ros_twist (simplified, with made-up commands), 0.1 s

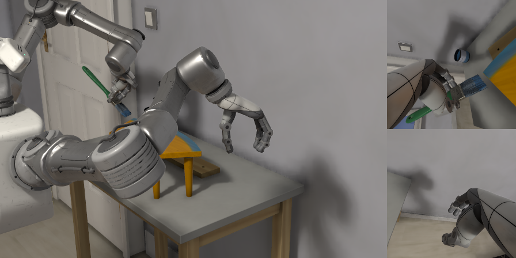R 483 -461 269, 1 0 -100, 91 -42 1, 53, tips 13 16 134, 25 85 136, 7 86 135, -11 86 131. L 503 233 231, -25 54 -80, -88 -47 -4, 31, tips 14 -25 134, 26 -72 135, 7 -72 135, -11 -47 60. Base. Camera -323 -1370 745, 55 76 -34, 81 -59 -2

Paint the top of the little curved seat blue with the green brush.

right_twist: {linear: {x: 0.000, y: 0.000, z: 0.000}, angular: {x: 0.00, y: 0.00, z: 0.00}}
right_gripper: {position: 0.053}
right_thumb: {thumb_x: 0.000, thumb_y: 0.000, thumb_z: 0.000}
right_index: {index_x: 0.000, index_y: 0.000, index_z: 0.000}
right_middle: {middle_x: 0.000, middle_y: 0.000, middle_z: 0.000}
right_ring: {ring_x: 0.000, ring_y: 0.000, ring_z: 0.000}
left_twist: {linear: {x: 0.020, y: -0.220, z: 0.005}, angular: {x: -0.05, y: 0.00, z: -0.56}}
left_gripper: {position: 0.016}
left_thumb: {thumb_x: -0.010, thumb_y: 0.010, thumb_z: -0.010}
left_index: {index_x: 0.000, index_y: 0.000, index_z: 0.000}
left_middle: {middle_x: 0.003, middle_y: 0.011, middle_z: -0.009}
left_ring: {ring_x: 0.000, ring_y: 0.000, ring_z: 0.000}
cmd_vel: {linear: {x: 0.000, y: 0.000}, angular: {z: 0.00}}
